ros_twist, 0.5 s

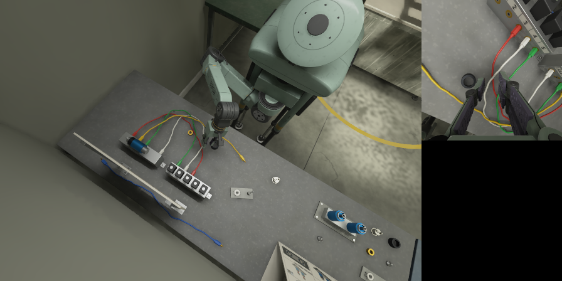R 539 -144 112, 28 -11 -95, 63 -72 27, 28. Base. Camera 835 -5 968, -34 -15 -93, -54 84 7

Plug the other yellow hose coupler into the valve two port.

twist: {linear: {x: -0.092, y: 0.213, z: 0.002}, angular: {x: 0.18, y: 0.29, z: 0.52}}
gripper: {position: 0.028}
cmd_vel: {linear: {x: 0.000, y: 0.000}, angular: {z: 0.000}}
